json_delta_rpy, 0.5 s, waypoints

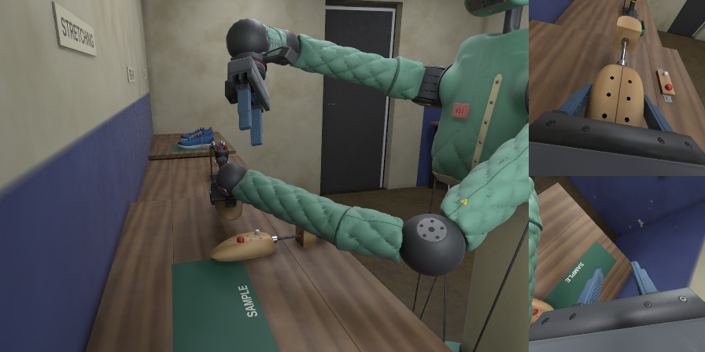R 867 167 369, 17 60 -78, 51 62 59, 50. L 811 -292 85, -12 -82 -56, -99 15 -1, 85. Base. Camera 1052 786 460, -31 -91 -26, -95 32 -1

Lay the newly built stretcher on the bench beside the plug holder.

{"right": {"position": {"x": -0.1, "y": 0.1, "z": 0.1}, "rotation": {"roll": 0.1, "pitch": 0.1, "yaw": 0.2}}, "left": {"position": {"x": -8.8, "y": -43.5, "z": -51.2}, "rotation": {"roll": 2.7, "pitch": -0.6, "yaw": 0.4}, "grip": 0.68}}
